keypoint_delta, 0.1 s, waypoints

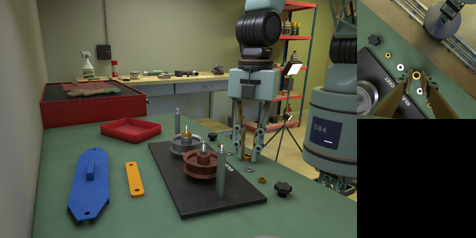R 205 286 647, 1 100 0, 86 0 -51, 27. Camera 314, 0 28 96, 100 0 0

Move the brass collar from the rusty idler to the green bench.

R500502500523500487479500513
